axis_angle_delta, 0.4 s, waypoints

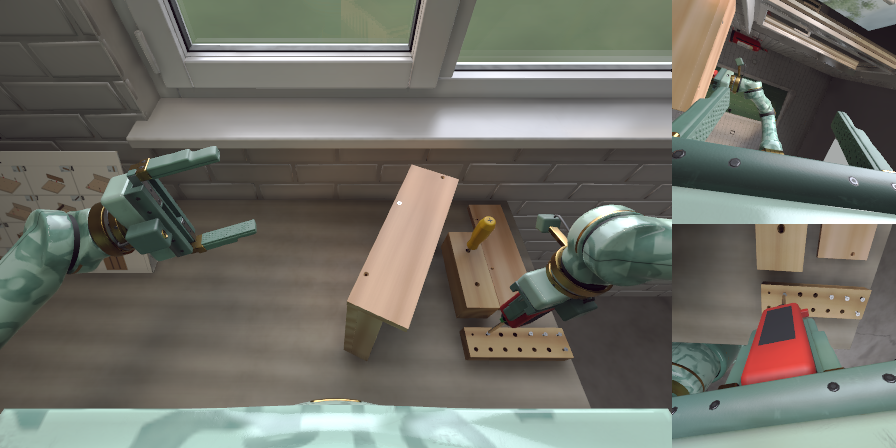R 291 -320 193, 0 1 -100, 27 -96 -1, 42. L 360 133 405, 25 -96 12, 14 16 98, 110. Base. Head 0 55. Camera 108 0 704, 57 0 -82, 0 -100 0

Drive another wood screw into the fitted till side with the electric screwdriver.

right position: 0.0 -0.1 -0.5; rotation: -1.00 0.03 -0.01 0.5; gripper: 3.1
left position: 0.0 0.0 0.0
base: 0.0 0.0 0.0
head: -0.1 0.0
